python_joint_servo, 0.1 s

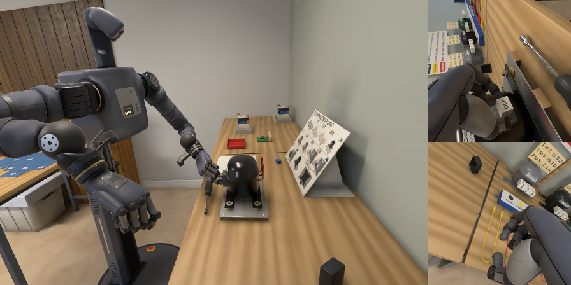R joints 84 102 -92 116 76 -47 20, 430 -480 233, 0 0 -100, 100 0 0, 10, tips 17 29 106, 17 65 108, 6 43 75, -10 40 66, -22 39 60. L joints 21 29 -62 117 -3 -50 -22, 469 7 88, 76 11 -64, -15 99 0, 16, tips 16 -25 124, 15 -68 125, 7 -44 69, -10 -40 60, -22 -40 55. Torso joints 766. Base. Camera 712 -806 538, -28 90 -32, 96 27 -8
right.servo_j([1.461, 1.772, -1.602, 2.023, 1.321, -0.821, 0.352])
right.gripper.move(0.010)
right.move_thumb(0.017, 0.029, 0.106)
right.move_index(0.017, 0.065, 0.108)
right.move_middle(0.006, 0.043, 0.075)
right.move_ring(-0.010, 0.040, 0.066)
right.move_little(-0.022, 0.039, 0.060)
left.servo_j([0.369, 0.506, -1.088, 2.038, -0.052, -0.873, -0.378])
left.gripper.move(0.016)
left.move_thumb(0.016, -0.025, 0.124)
left.move_index(0.015, -0.068, 0.125)
left.move_middle(0.007, -0.044, 0.069)
left.move_ring(-0.010, -0.040, 0.060)
left.move_little(-0.022, -0.040, 0.055)
torso.move(0.766)
base.move(0.000, 0.000, 0.000)

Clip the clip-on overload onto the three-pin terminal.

right.move_ring(-0.010, 0.040, 0.067)
right.move_little(-0.021, 0.039, 0.061)
left.gripper.move(0.011)
left.move_thumb(0.015, -0.029, 0.124)
left.move_index(0.016, -0.061, 0.124)
left.move_middle(0.006, -0.044, 0.074)
left.move_ring(-0.010, -0.040, 0.067)
left.move_little(-0.021, -0.039, 0.059)
